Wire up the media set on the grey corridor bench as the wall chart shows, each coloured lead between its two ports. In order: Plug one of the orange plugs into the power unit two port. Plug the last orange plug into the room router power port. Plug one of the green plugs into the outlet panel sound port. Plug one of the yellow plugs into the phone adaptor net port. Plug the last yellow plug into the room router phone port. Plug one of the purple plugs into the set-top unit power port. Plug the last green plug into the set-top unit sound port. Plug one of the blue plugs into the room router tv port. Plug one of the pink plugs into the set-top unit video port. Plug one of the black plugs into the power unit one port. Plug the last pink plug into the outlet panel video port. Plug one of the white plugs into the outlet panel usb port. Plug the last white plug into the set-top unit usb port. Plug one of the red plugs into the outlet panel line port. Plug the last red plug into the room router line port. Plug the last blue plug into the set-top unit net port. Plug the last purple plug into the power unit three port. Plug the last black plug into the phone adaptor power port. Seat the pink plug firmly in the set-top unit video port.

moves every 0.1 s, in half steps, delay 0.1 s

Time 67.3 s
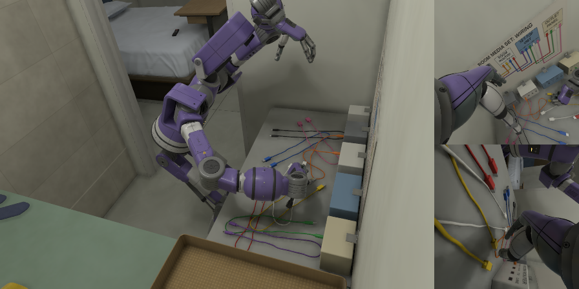C538 R552742487567564537456495589014t515526624i515568625m506544575r490540566e463698461 L545632526500600500408500538096t515512623i521394624m504394625r487393622e531629595

R505520507
R510538513500498500500e514530514
R507544512
R504532505
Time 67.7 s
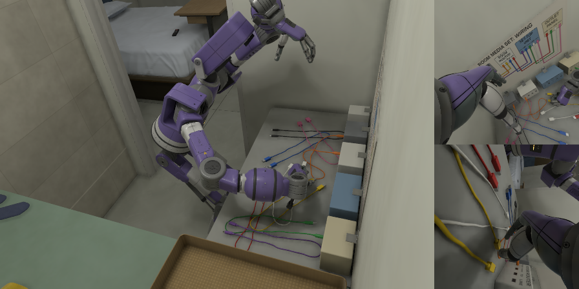C538 R553747488567564538455495589014t515526624i515568625m506544575r490540566e465702463 L545632526500600500408500538096t515512623i521394624m504394625r487393622e531629595

R500516500
hold
Rt502499500
Rt502503500i500498500
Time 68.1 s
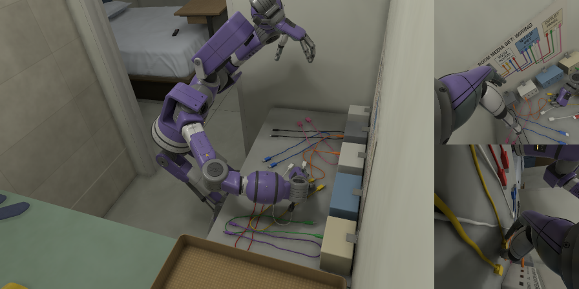C538 R553749489567564538455495589014t513526624i515567625m506544575r490540566e465703463 L545632526500600500408500538096t515512623i521394624m504394625r487393622e531629595

Rt502505500i500496500
Ri500496500
Rt502505500i500496500
Rt502504500i500495500
Rt502504500
